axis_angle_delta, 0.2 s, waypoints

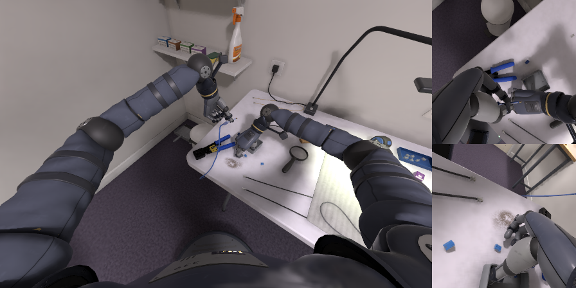R 495 -179 751, 2 -1 -100, -45 89 -2, 50, tips 16 -10 124, 18 67 108, 6 43 74, -10 40 66, -21 39 60. L 539 -101 938, -38 -66 -65, -58 -38 72, 0, tips 16 -39 124, 17 -51 125, 7 -45 63, -10 -43 56, -22 -42 50. Base. Head -6 52. Camera 122 -6 1320, 62 -6 -78, -10 -100 0

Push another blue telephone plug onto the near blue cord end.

right position: 0.0 -0.3 -1.4; rotation: 0.63 0.78 0.03 0.9; gripper: 3.5; thumb: -0.1 1.3 0.3; index: 0.0 -0.3 -0.3; middle: 0.0 0.0 -0.2; ring: 0.0 0.0 -0.3; little: 0.0 0.0 -0.3
left position: 0.2 -0.1 -0.2; rotation: 0.48 0.88 -0.02 0.2; thumb: 0.4 -1.0 -0.3; index: 0.1 1.0 -0.4; middle: 0.0 0.0 0.0; ring: 0.0 0.1 0.0; little: 0.1 0.0 0.0
base: 0.0 0.0 0.0
